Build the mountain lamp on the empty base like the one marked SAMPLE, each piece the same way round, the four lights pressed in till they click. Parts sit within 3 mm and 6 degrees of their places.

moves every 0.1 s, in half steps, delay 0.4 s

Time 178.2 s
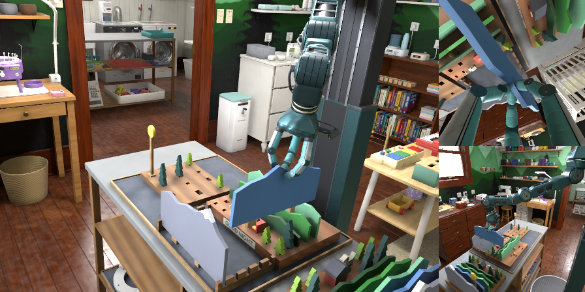C523 R544597447475595479459470414002t500494647i514508652m495503648e569528507

R522500505490550496500
R522502511490550498500
R521500517490550498500
R523496523490550498500
R525494531490550500500
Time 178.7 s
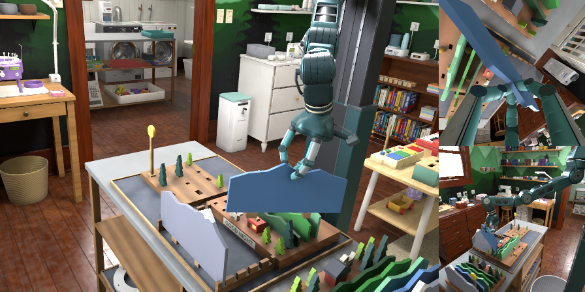C523 R551596447470594487421467449002t500494647i514508652m495503648e571535510

R527494537490550500500
R530492545490552500500
R532490553490552498500
R532490563490550498500
R532492571490548498500
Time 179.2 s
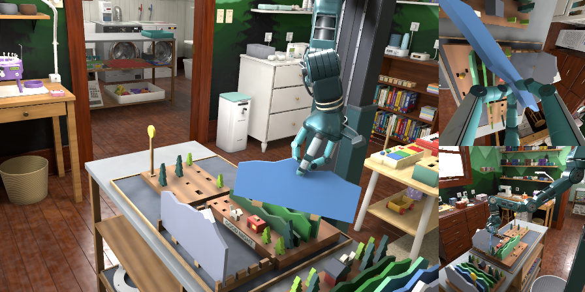C523 R557596453466594493406466493002t500494647i514508652m495503648e575551520

R533502577492544496500
R533512577496536492500
R528524573502524490500
R518536565506512490500
R504550556510500490500
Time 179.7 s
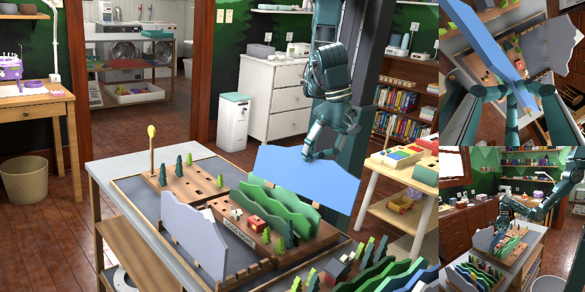C523 R566594470467594500413470539002t500494647i514508652m495503648e581566536

R492556548514494490500
R479560539516490491500
R469558529514488492500
R469552521512488494500
R478540513510490498500
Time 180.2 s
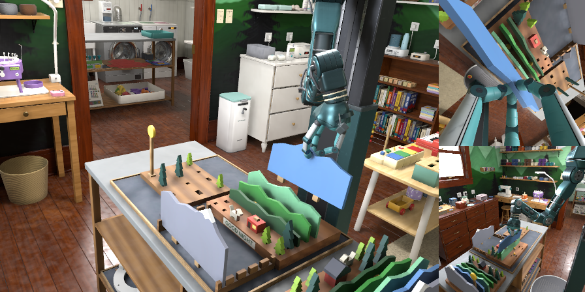C523 R571604488476597508417475550002t500494647i514508652m495503648e583574550

R488532508506494500500
R496526502
R500516500
hold
hold
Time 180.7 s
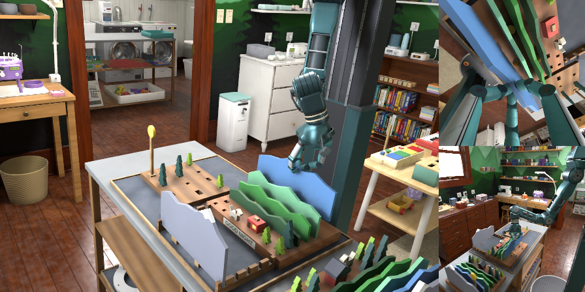C523 R564618495480596517411474538002t500494647i514508652m495503648e580574552

hold
R500500500500500498500
R500502500500504496500
R500504500502506496500
R498506500502506496500
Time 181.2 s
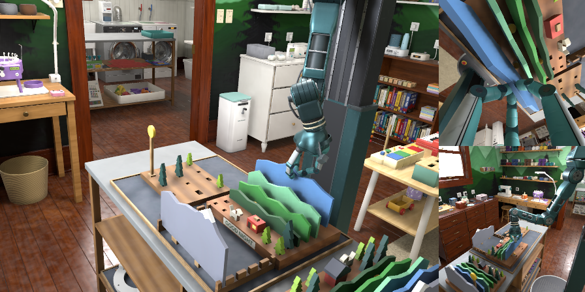C523 R564621495479596518411474538002t500494647i514508652m495503648e580575553

R498504500502506496500
R500502500
R500502500
R500506500
R500510502
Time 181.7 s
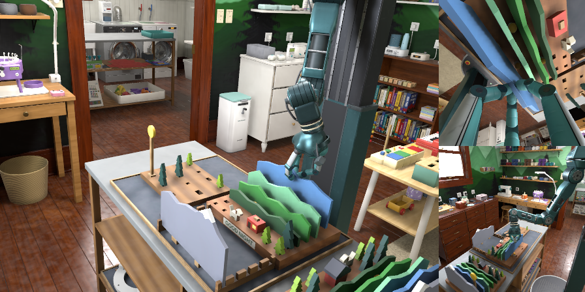C523 R564622495483597520412477541002t500494647i514508652m495503648e580574552

R500510502
R500510500
R500508500
R500508500
R500508500
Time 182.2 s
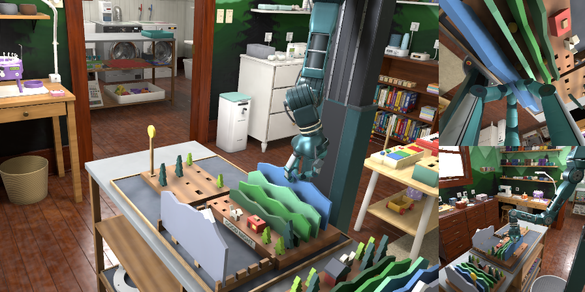C523 R564624495484597520412477542002t500494647i514508652m495503648e579574552

R500508500
hold
hold
R500500500
hold
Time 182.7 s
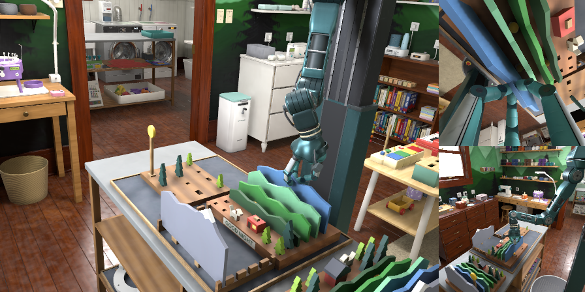C523 R564627495484597520412477542002t500494647i514508652m495503648e579574552

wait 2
R500498500
hold
Rt500520485m527484474
Rt500519485
R500500500t500518486i463479468m525485475
Rt500509492i472484479m516491485
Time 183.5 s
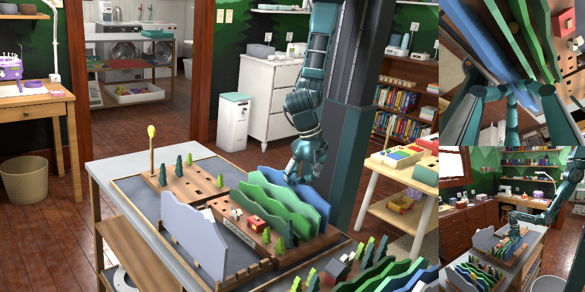C523 R564627495484597520412477542002t500494647i514508652m495503648e579574552

Rt500492501i491495494m497502499
Rt500481505i504502500m484509505
Rt500480506i506503501m482510507
Rt500485505i507504501m484509506
R500498500t500496501i504502501m494504502
R500492500t500502500m500500499
R500484500m502499499
R500476502t500503500i499500500m502499500
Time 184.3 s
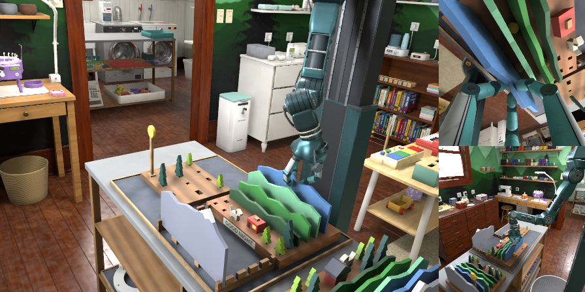C523 R564627495484597520412477542029t500475652i518510652m480511652e579574552

R500472502m502499500
R500482500
hold
Rt500501500m501499500
R500500500
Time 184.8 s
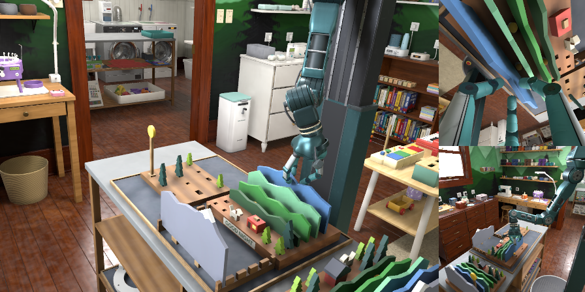C523 R564623495484597520412477542032t500475652i520512652m478513653e579574552

hold
hold
hold
hold
R500482500t500501500i499499500m502499499
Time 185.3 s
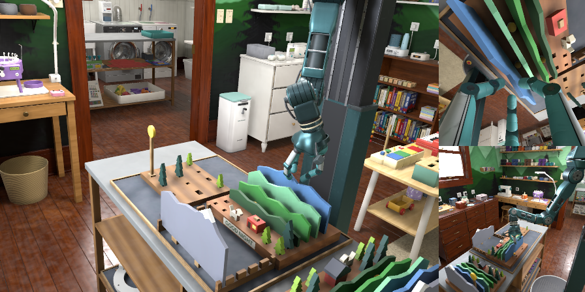C523 R564621495484597520412477542029t500477652i520511652m480512653e579574551

R498466502498502500500i499500500m501500500
R488466504496512500500
R474476509494522502500
R455486516492534502500
R443494524490542502500
R433506534488550502500
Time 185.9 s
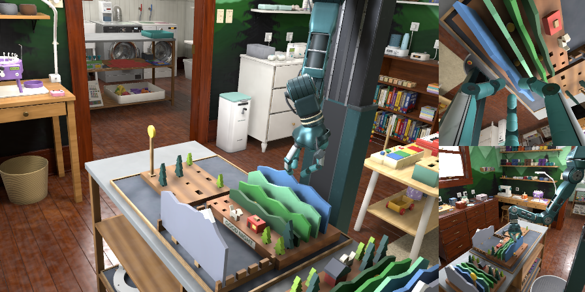C523 R563616495485597519414478545027t500478652i519511652m481511653e578574552

R427516542488554502500
R424522547488556502500
R426526552490556502500
R426532553490558500500
R426532553490558502500
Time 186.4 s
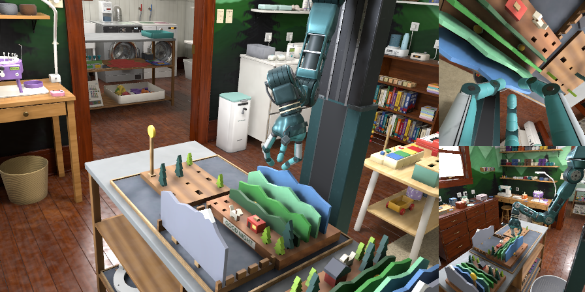C523 R549615501490598515436482575027t500478652i519511652m481511653e576576558

R428534556490558502500
R430534556490556502500
R432534556490554502500
R436536552492550502500
R444536544494544500500
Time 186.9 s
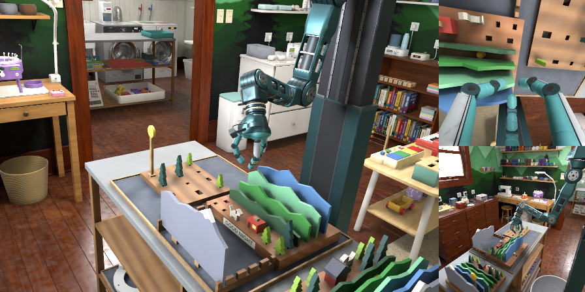C523 R527624516498600508489492599027t500478652i519511652m481511653e576579571

R455536538496538500500
R469534527496528500500
R483534515498516502500
R494522508500508502500
hold
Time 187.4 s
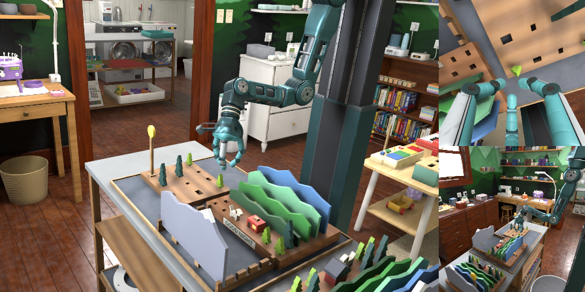C523 R511633529500600501534499594027t500478652i519511652m481511653e576580576

hold
hold
R500506498500498500500
R500516498
R500522498
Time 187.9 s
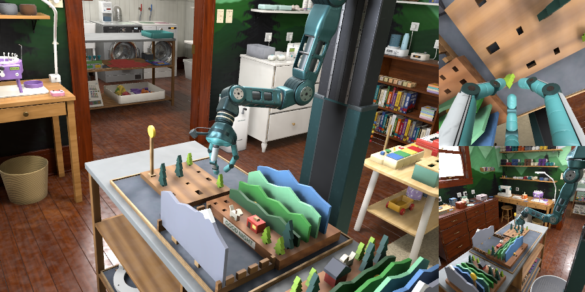C523 R509638532500600500541500591027t500478652i519511652m481511653e576580577

R500524500
R500520500
R500514500
R500510500
hold
R500502500
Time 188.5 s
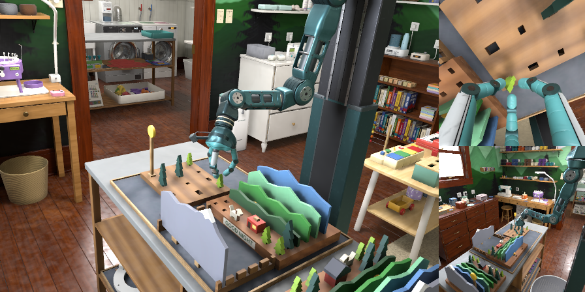C523 R509643531500600500540500591027t500478652i519511652m481511653e575580577

hold
hold
hold
Rt500505500i495497500m505497500
Rt500510500i491495500
Rt500505500i496497500m505497500
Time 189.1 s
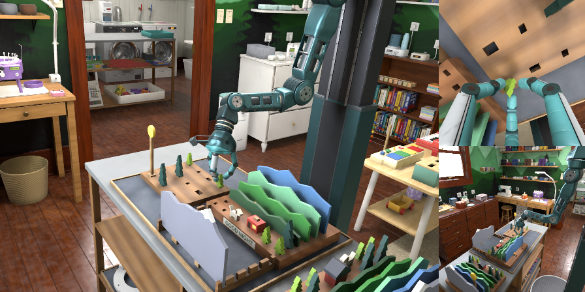C523 R509645531500600500540500591027t500478652i519511652m481511653e575580576

Rt500505500i495497500m505497500
Rt500505497i493496496m508495496
Rt500516491i480488487m521488486
Rt500525484i472484476m530483475
Rt500523486i479488483m529483478
Rt500521487i489493492m526485480
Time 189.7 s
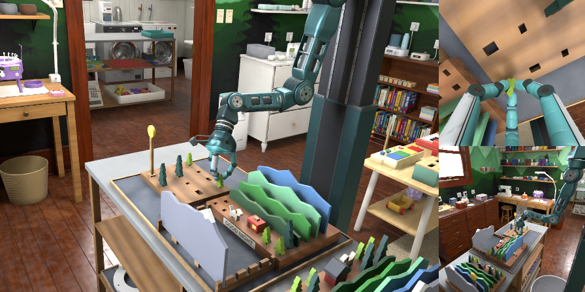C523 R509645531500600500540500591011t500486652i511506652m487508653e575580576

Rt500518490i494496497m521487485
Rm521486485
Rm521486485
Rm521486485
R500492500i494496497m520486485
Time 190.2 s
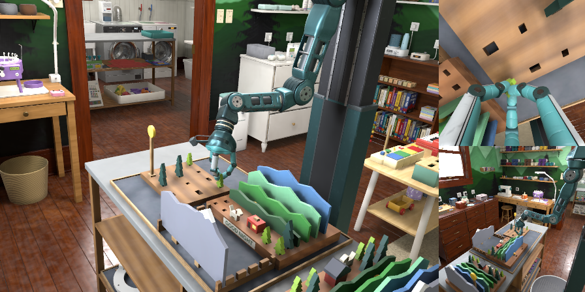C523 R509645531500600500540500591002t500488651i501501646m488507651e575580576

R500478500t500517490i495497497m520486485
R500470496m519485485
R500468488i496497498m519485486
R501468472i496497498m519485486
R502472454t499517490i496497498m519485486
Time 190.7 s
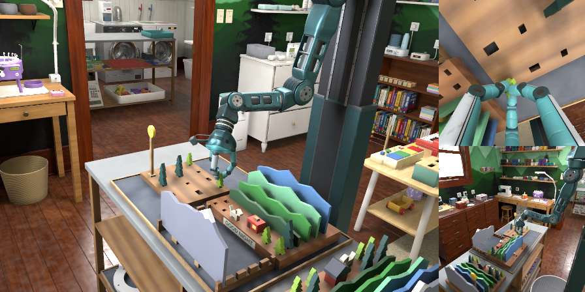C523 R509643531500600500540500591002t500488651i501501646m488507652e576580577

R502478434t499517491i496497498m518484486
R505482416t499517490i497497498m518484485
R507484406t499517491m518484486
R509488404t499517491i497497499m518484486
R509492412t499518489i496497498m519483484
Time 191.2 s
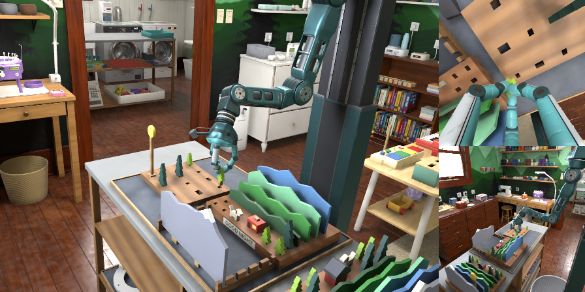C523 R510635522500600500540500591002t500488651i502501646m488507652e573579573

R509496424t499518489i497497498m519483484
R506502438t499520488i495496497m521481483
R506508452t499516490i500499500m517483486
R505514468t499517490i500499500m517483486
R502520486t499517490i500499501m517483486
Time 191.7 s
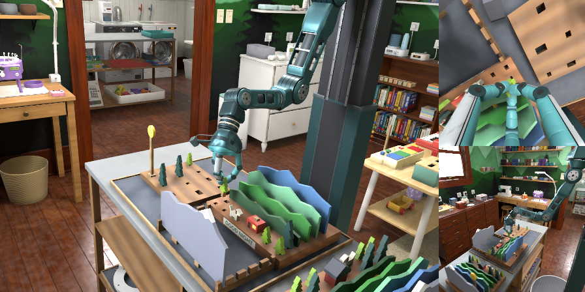C523 R512632498500600500540500591002t500488651i502501646m488507652e566574560

R500516496t499518490i499498500m518482485
Rt499518489i498497499m519482484
Rt499518489i497497498m518482484
Rt499518489i498497499m518482484
Rt499518490i499498500m518482485
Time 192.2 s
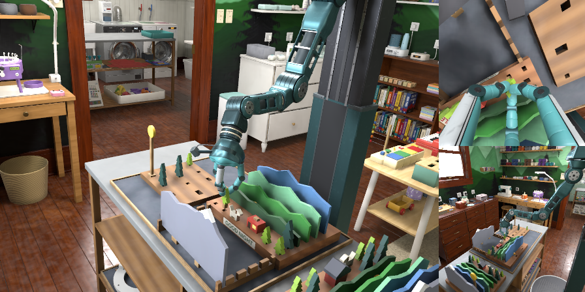C523 R513636490500600500541500591003t500488651i503502648m488507652e564572555

R500502500t499518489i498498499m518481484
R500504500500498502500t499519489i498497499m519481484
R500508502t499518489i498497499m519481484
R500510502t499519489i499498499m519481484
R500510500t499519489i499498499m518481484
R500510500t499519489i499498500m518481484
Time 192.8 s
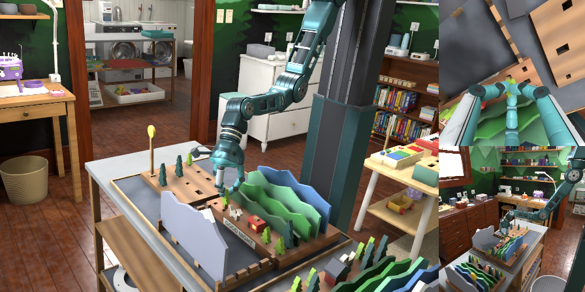C523 R513636490500600500540500591003t500488651i503502648m488507651e564572555

R500512500t499519489i499498500m519480484
R500512500t498519488i499498499m519480483
R500510500t498519488i499498499m519480483
R500510500t498519489i499498500m518480484
R500510500t498519488i498497499m519480483
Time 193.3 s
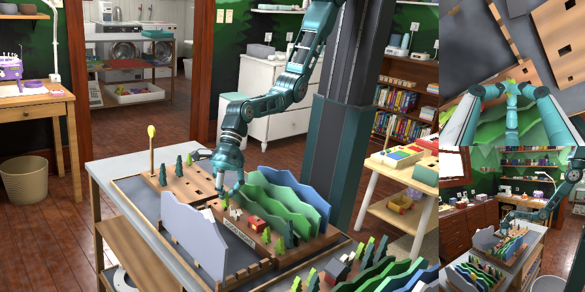C523 R513639491499600500540501592003t500488651i503502648m488507651e564572555

Rt498520488i498497499m520480483
Rt498521486i496496497m522478480
Rt498524485i493494495m524477478
Rt498526483i490493493m527476475
Rt499517490i493495496m520485485
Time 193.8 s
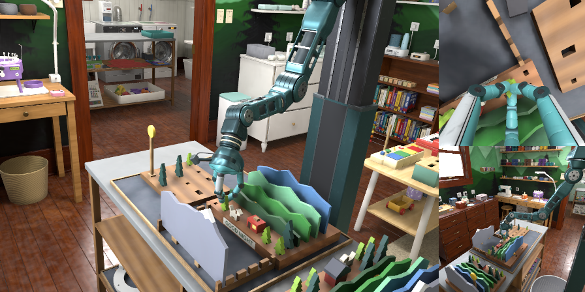C523 R512642490499600500540501592003t500488651i504502648m488507651e564571555

Rt500504498i499499499m505496497
Rt500499500i501501500m499500500
Rt500499500i502501500m499501500
Rt500499500i502501501m499501500
Rt500498500i503502501m499501500
Rt500494500i509505502m495503500
Rt500492500i511506503m494503500
Rt500495501i510506503m496502500
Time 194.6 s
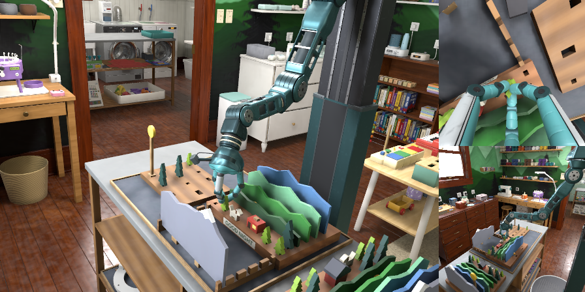C523 R513642491499600500540501592007t500486651i504502648m486508652e564572555

Ri507504503
R500494500
R500480500
R498466502i501501500
R490462504502496500500
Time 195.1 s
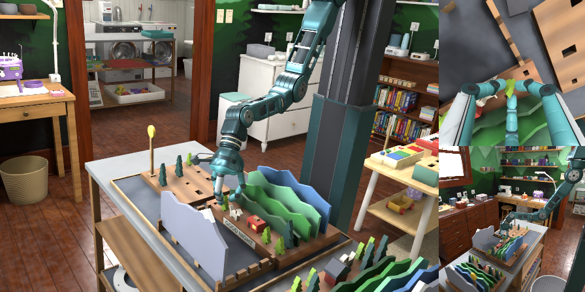C523 R513642491499600500540500592025t500478652i515509651m481511652e564572555

R480460509504490500500
R465456517506482500500
R451452526508474500500
R435444538508464500500
R426440548510456500500
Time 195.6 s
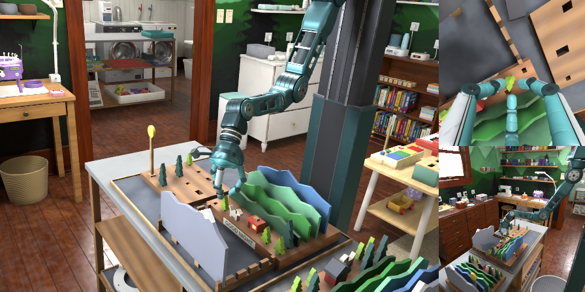C523 R511635491499600501538500593027t500479652i518511652m481511652e563571555

R420440553512452500500
R418440555512452500500
R420438557512450498500
R422438557512450498500
R426440555510452500500
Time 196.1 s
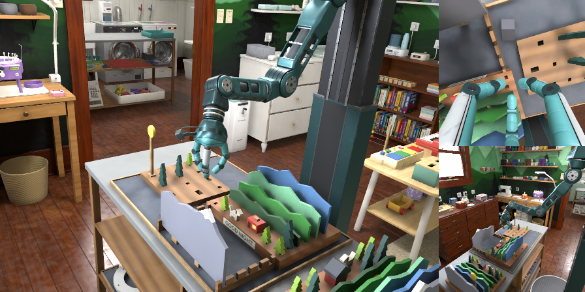C523 R496620501496600508507493599027t500479652i519511652m481511652e549564554

R432444554508456500500
R444452548508462500500
R455458540506468500500
R465468531506476500500
R475476523504482500500
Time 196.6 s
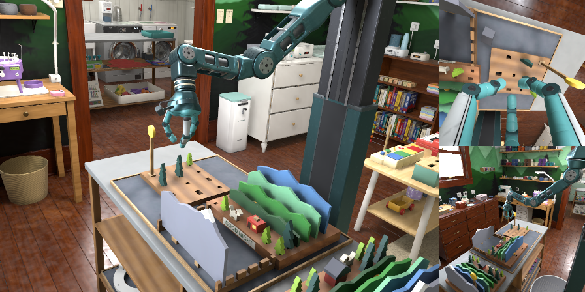C523 R474604516491599514463483591027t500479652i519511652m481511652e530548554

R488488512
hold
hold
hold
R500504500
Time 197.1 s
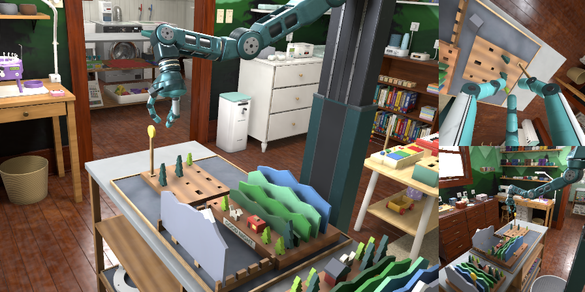C523 R464595526487598516442480579027t500479652i519511652m481511652e522538556

R500514500e500514498
R500528500e500530498
R500540500e500540498
R500548500e500540498
R500550500e500538498
R500542500e500536498
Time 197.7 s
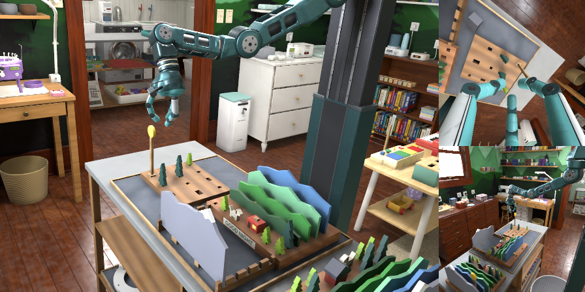C523 R464596526487598516442480579027t500479652i519511652m481511652e522539555

R500534500e500536498
R500534500e500536498
R500536500e500538498
R500538500e500538498
R500536500e500538498
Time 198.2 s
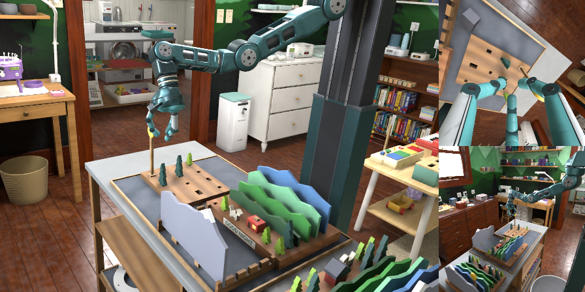C523 R464609526488598516442480579027t500479652i519511652m481511652e522551555

R500536500e500538498
R500536500e500538498
R500538500e500538498
R500538500e500538498
R500538500e500538498
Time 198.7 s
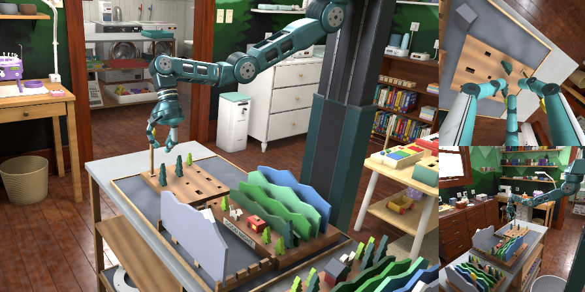C523 R464619526488598516442480579027t500479652i519511652m481511652e522562555

R500534500e500538498
R500526500e500538498
R500512500e500524498
R500502500
hold
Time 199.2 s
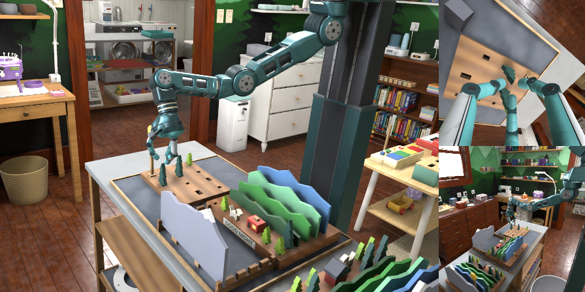C523 R464630526488598516442480579027t500479652i519511652m481511652e522572555

R502502500
hold
hold
R500508500502500500500
R502518500502502500500
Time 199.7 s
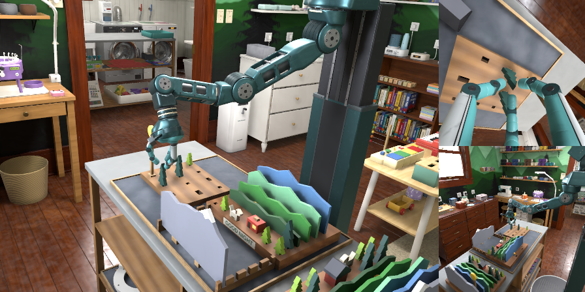C523 R464632526487598516442480579027t500479652i519511652m481511652e522575555

R502524500
R502528502
R500524502
R500518500
R498510500500500500500
R500506500
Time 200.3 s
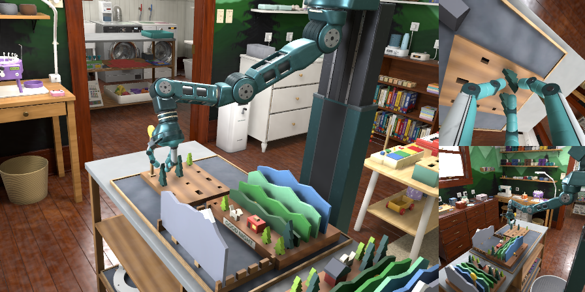C523 R464636526488598517443479579027t500479652i519511652m481511652e522576555

hold
hold
Rt500501500i499500500
Rt500505500i496498500m505497501
Rm509495501
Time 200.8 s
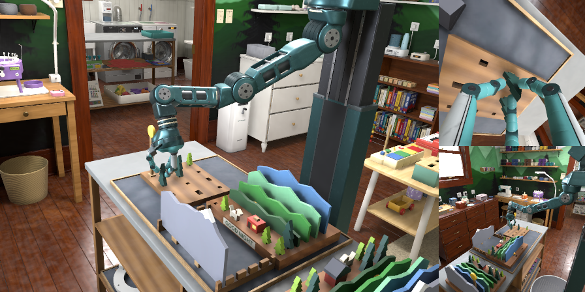C523 R464640526488598517443479579027t500479652i519511652m481511652e522575555

Rt500505500i496498500
Rt500505500i496497500
Rt500505500i496498500
Rt500503498i495497497m507496496
Rt500509494i486492491m517490490
Rt500500501i496498499m502499499
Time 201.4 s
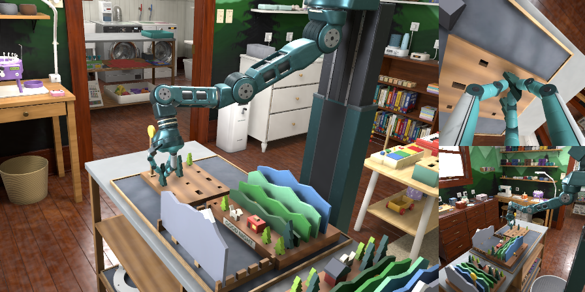C523 R464640526488598517443479579014t500485653i515509653m488507653e522575555

Rt500500501i495497498m505497497
Rt500508496i484491491m516491490
Rt500517489i475486482m525485481
Rt500514492i478487485m523487484
Rt500512494
